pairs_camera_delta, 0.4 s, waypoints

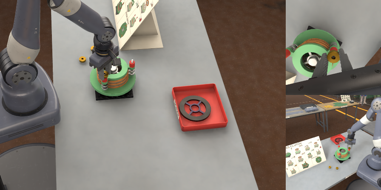R -143 -79 1789, -4 64 76, -61 59 -53, 28. Base. Camera 2277, 5 -64 -77

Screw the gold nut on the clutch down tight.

position x=-2 y=+0 z=+0 rotation rx=-1.6 ry=+32.2 rz=+39.1 grip=-28 | base forward=+0 left=+0 turn_left=+0.0
